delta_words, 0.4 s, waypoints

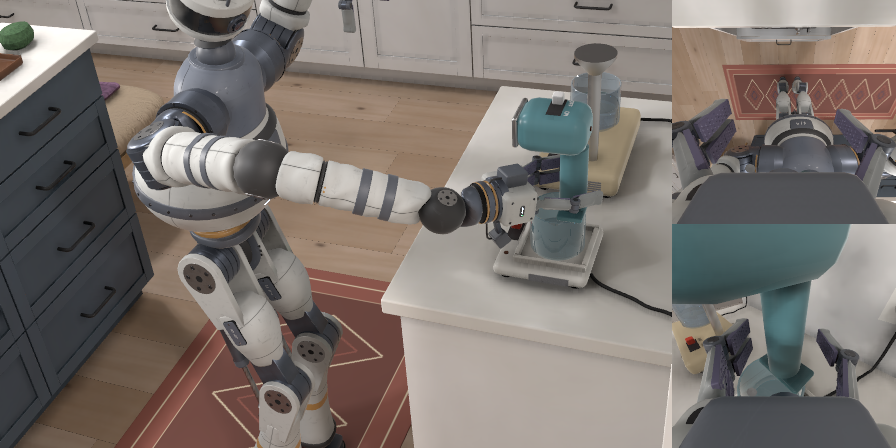R 268 890 1284, 92 14 37, 37 1 -93, 84. L -34 727 1615, 0 100 0, -39 0 -92, 120. Camera 1944, -7 58 81, 99 12 0

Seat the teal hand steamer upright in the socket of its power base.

R left 55 up 9 near 21 L right 0
